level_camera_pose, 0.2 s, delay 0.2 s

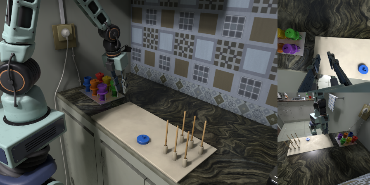R -76 407 943, 13 96 26, 87 1 -48, 30. Base. Camera 560, 1 42 91, 100 -2 0
R481602486513596526587501452030 B500500500

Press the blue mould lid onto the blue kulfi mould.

R491607464518593532587500451030
